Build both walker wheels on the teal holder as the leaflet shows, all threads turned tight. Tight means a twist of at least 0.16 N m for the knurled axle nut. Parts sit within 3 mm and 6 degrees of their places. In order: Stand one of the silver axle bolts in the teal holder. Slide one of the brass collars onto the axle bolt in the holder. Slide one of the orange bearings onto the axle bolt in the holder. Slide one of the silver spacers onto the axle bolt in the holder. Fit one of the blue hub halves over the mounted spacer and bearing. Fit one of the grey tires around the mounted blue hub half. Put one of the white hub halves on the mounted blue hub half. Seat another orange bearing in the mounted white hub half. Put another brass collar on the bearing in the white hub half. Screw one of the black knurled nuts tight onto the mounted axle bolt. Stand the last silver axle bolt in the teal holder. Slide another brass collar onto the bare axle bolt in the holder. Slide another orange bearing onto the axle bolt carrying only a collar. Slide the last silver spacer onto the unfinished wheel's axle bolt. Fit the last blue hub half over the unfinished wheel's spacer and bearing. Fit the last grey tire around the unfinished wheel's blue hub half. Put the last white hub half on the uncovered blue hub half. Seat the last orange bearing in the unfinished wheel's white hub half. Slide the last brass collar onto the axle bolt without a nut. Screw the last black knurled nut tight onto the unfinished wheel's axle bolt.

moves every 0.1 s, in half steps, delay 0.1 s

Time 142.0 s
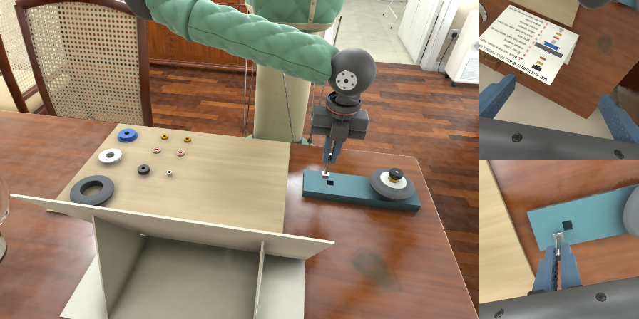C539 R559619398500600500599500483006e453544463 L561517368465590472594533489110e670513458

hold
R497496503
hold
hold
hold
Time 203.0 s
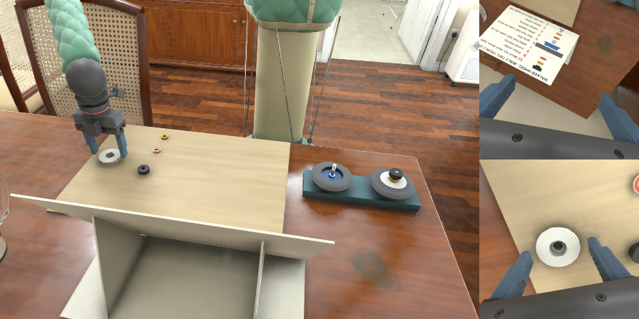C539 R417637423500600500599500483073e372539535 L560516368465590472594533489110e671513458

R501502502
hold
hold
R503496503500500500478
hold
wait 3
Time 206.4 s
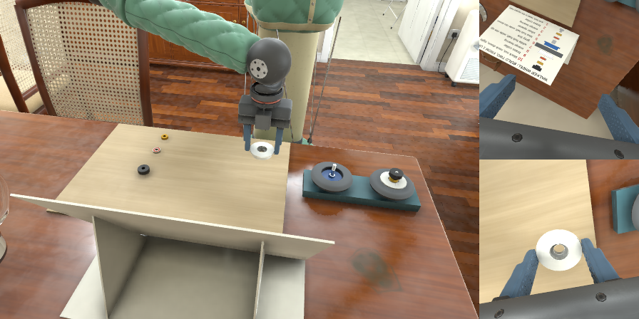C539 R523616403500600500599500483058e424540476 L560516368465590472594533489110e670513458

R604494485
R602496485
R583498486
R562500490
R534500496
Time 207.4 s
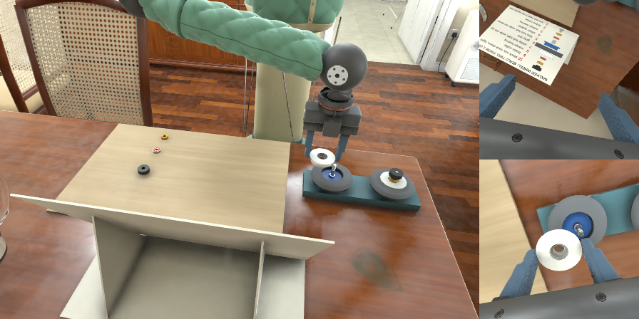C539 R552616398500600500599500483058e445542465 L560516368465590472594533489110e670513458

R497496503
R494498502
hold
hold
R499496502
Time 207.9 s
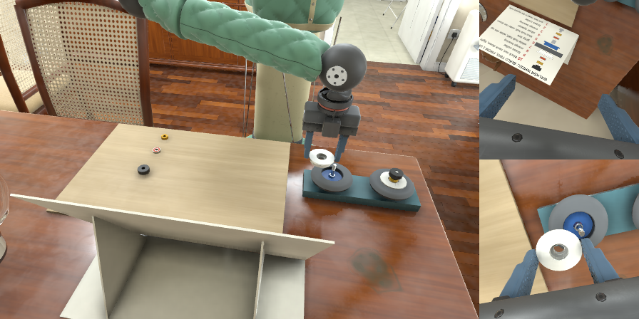C539 R551616398500600500599500483058e445542465 L560516368465590472594533489110e670513458

hold
R511496503
R532496503e538506487
R542498502e546506485
R538500502e544506485
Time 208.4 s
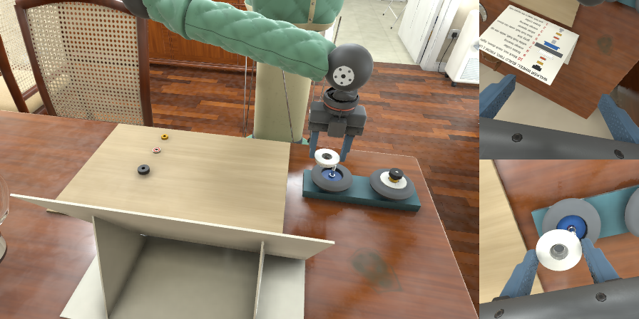C539 R558616398500600500599500483058e450541463 L560516368465590472594533489110e670513458

R524508504e533516491
R509518504
R499530502
R498538501
R499534502
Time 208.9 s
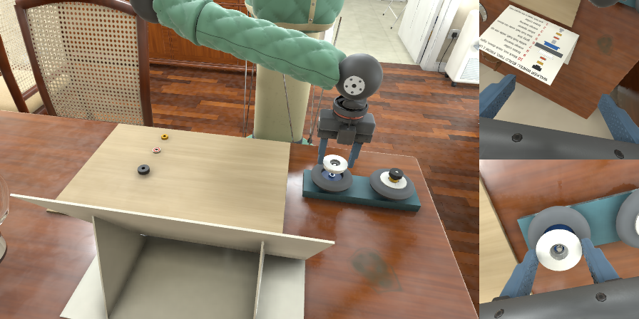C539 R560623398500600500599500483058e453545463 L560516368465590472594533489110e670513458

R499524502
R499514502
R499510502
R499508502
hold
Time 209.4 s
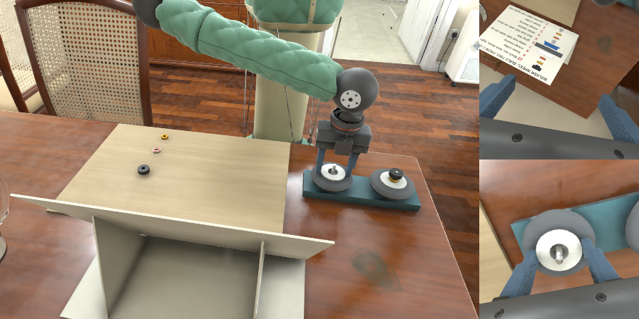C539 R560628398500600500599500483058e454548463 L560516368465590472594533489110e670513458

hold
hold
R499498502500500500511
hold
hold
hold
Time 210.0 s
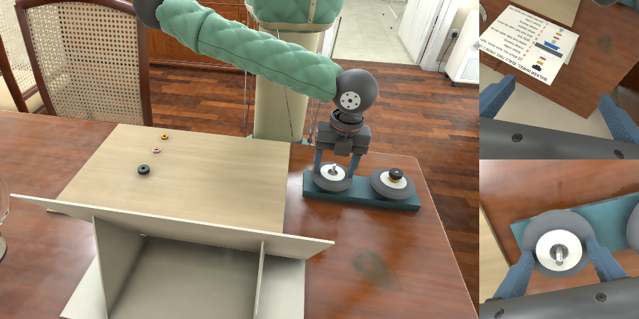C539 R560628398500600500599500483069e454548463 L560516368465590472594533489110e670513458

R499484502
R499458502
R479442508500500500467
R445446518
R416462526
R400476529
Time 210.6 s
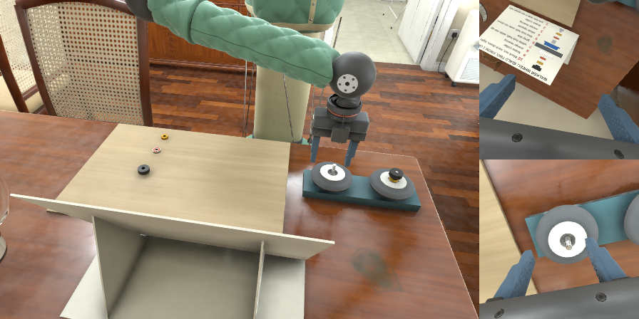C539 R553618401500600500599500483046e442541466 L560516368465590472594533489110e670513458

R396490530
R397498532
R397502532
R397504532
R395506532
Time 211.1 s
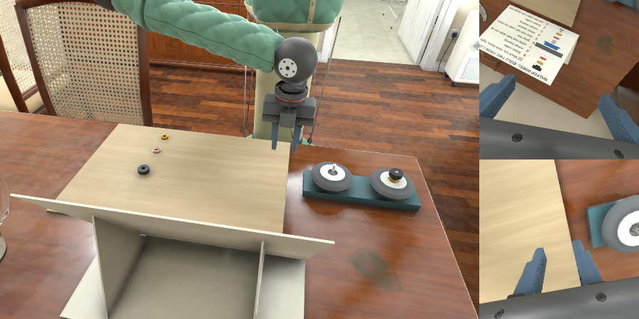C539 R525617409500600500599500483036e418540479 L560516368465590472594533489110e670513458

R395506532e433498550
R399508531
R399508531
R399512531
R401512531
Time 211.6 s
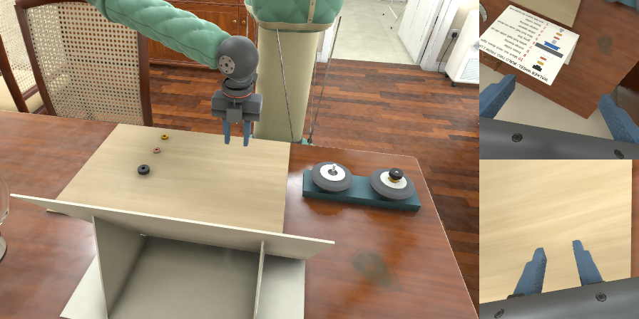C539 R496620417500600500599500483036e398539497 L560516368465590472594533489110e670513458

R399514531
R401516531e455500555
R403518530e459498553
R403520530
R403524532
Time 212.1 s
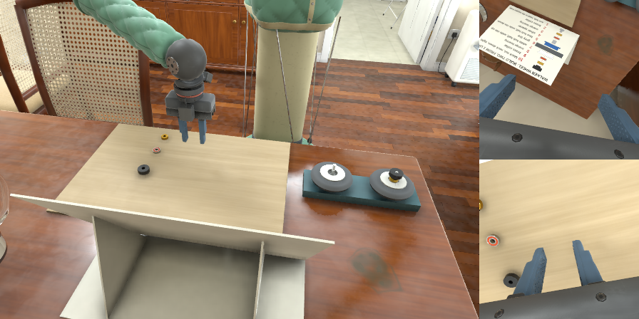C539 R469625425500600500599500483036e383538516 L560516368465590472594533489110e670513458

R403528530
R418528526
R435530521
R460522514
hold
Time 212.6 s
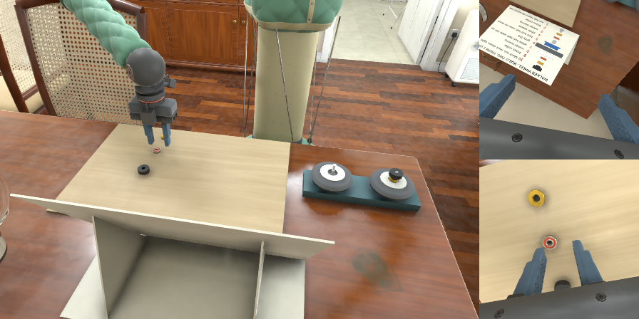C539 R446634432500600500599500483036e375540530 L560516368466590472594533489110e670513458

R501498502
hold
hold
hold
hold
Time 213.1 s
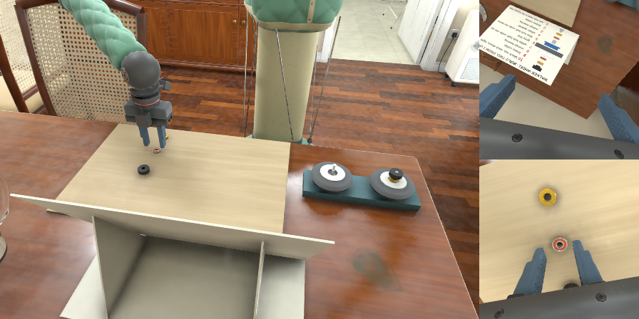C539 R445634432500600500599500483036e375540530 L560516368465590472594533489110e670513458

R505496503
hold
hold
hold
R502510501
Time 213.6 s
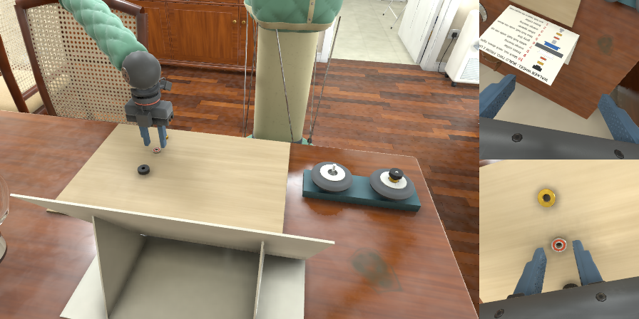C539 R446634432500600500599500483036e375540530 L560516368465590472594533489110e670513458

R502524501
R501522502e511506480
R500510500e510504483
hold
R503498503
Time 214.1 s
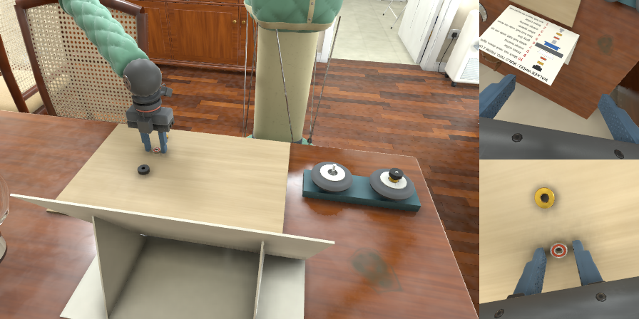C539 R446639432500600500599500483036e376541529 L560516368465590472594533489110e670513458

hold
R501496504500500500479
R501496502
hold
hold
hold
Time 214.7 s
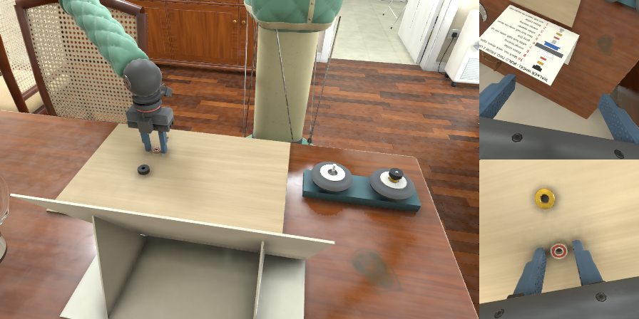C539 R446639432500600500599500483036e376541529 L560516368465590472594533489110e670513458

hold
hold
hold
R508486500500500500493
R520468496500500500504
R541454490
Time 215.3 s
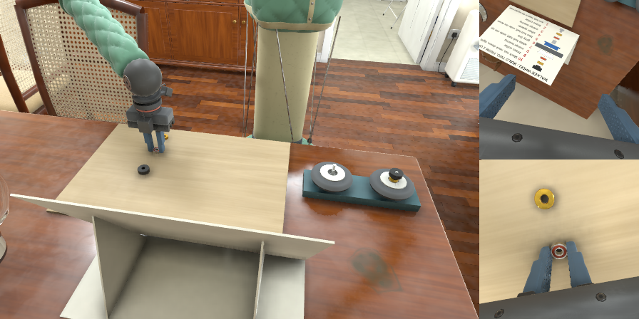C539 R447637431500600500599500483021e376540528 L560516368466590472594533489110e670513458

R568450483
R587452477
R595460475e545502427
R597466474e551500423
R599468474e558502419
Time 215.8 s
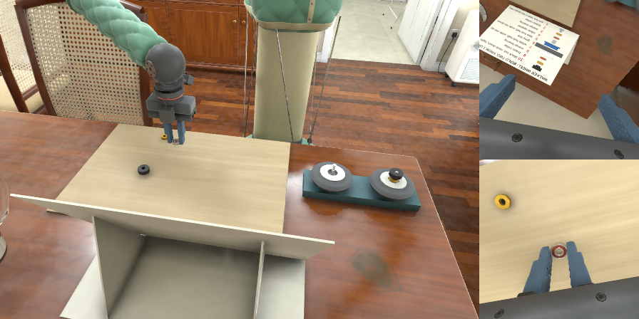C539 R467626425500600500599500483021e384539513 L560517368465590472594533489110e670513458

R597472474e556502426
R601472475
R600474473
R599476474
R600478473
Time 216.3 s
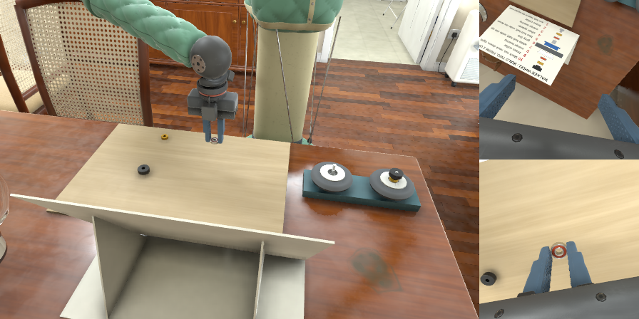C539 R496619417500600500599500483021e399539495 L560516368465590472594533489110e670513458

R600480473
R599480474
R600480473e583500434
R599482474
R600484473
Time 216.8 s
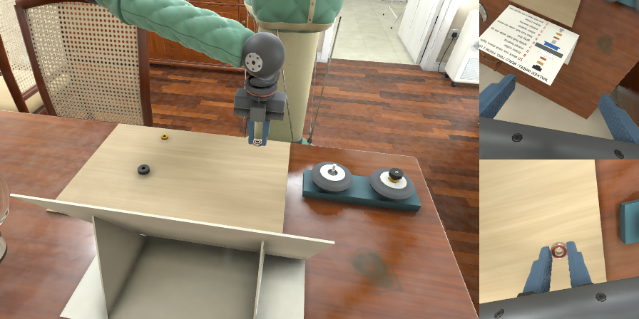C539 R520615410500600500599500483021e419538478 L560516368465590472594533489110e670513458

R597486474
R599486474
R600488473
R599490474
R587492477
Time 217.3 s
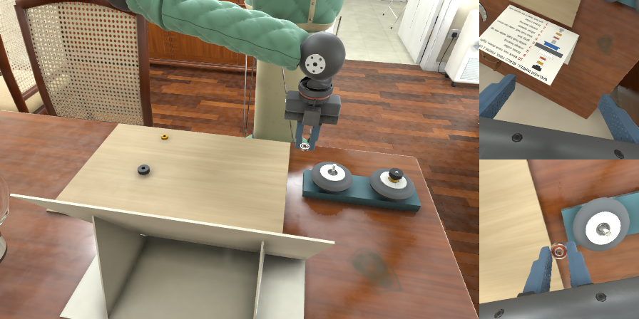C539 R550612401500600501599500483021e442539466 L560517368465590472594533489110e670513458

R572496481
R543500490
R516500497
hold
R497496503
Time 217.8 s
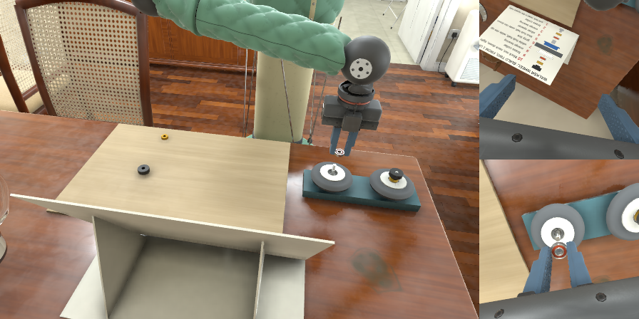C539 R561612398500600500599500483021e452540462 L560516368465590472594533489110e670513458

hold
hold
hold
R496498501
R494498502
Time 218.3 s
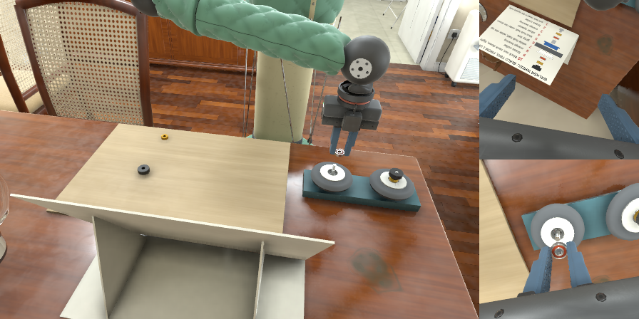C539 R561612398500600500599500483021e452540462 L561517368465590472594533489110e670513458

hold
hold
hold
R499510504
R499524504
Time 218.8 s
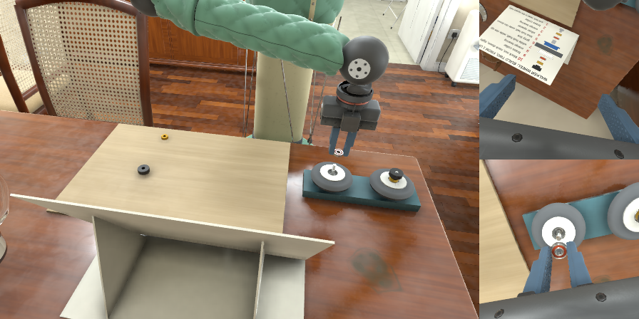C539 R560613398500600500599500483021e452540462 L560516368465590472594533489110e670513458

R499532502
R499528502
R497522503
R496516501
R498508501
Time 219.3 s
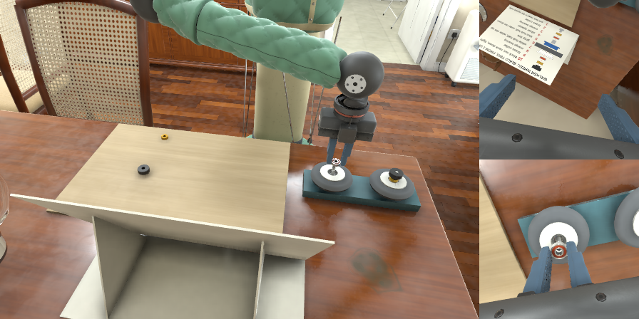C539 R560621398500600500599500483021e453544463 L560517368465590472594533489110e670513458

hold
hold
hold
R499512502
R499528502
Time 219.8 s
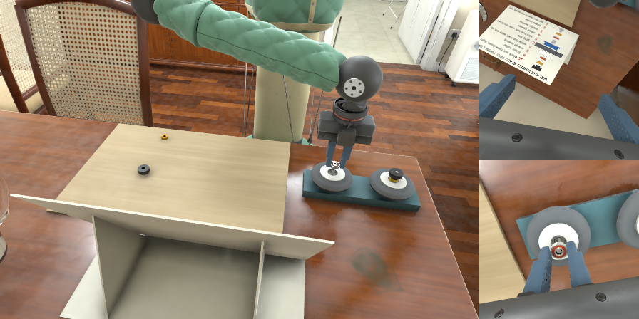C539 R560623398500600500599500483021e453545463 L560516368465590472594533489110e670513458

R499526502
R499514502500500500511
hold
hold
R499496502
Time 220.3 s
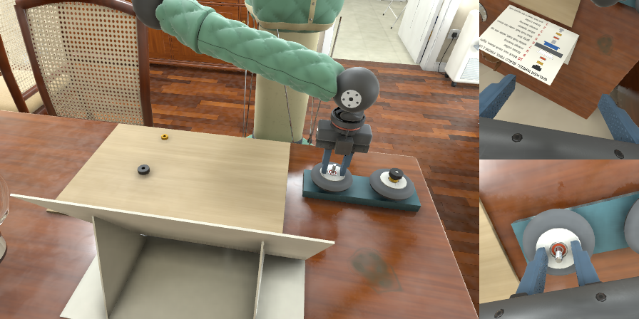C539 R560627398500600500599500483032e454547463 L560516368465590472594533489110e670513458

R499492502
R497472503
R491450505498500501503
R460446520
R423458535
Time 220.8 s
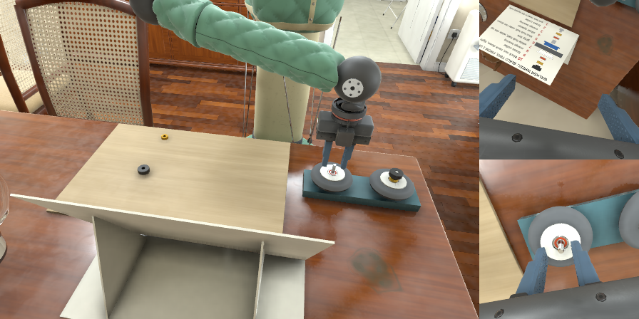C539 R557619400499600500599501483034e449543464 L561517368465590472594533489110e670513458

R402474543
R399488546
R399496546502500499500
R401500545e420498546
R401502545
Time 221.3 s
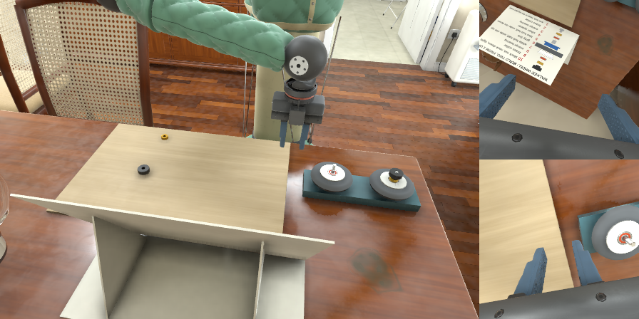C539 R530616412500600500599500483035e423540476 L560516368465590472594533489110e670513458

R401504545
R401508547
R399508546
R399508546
R403510545
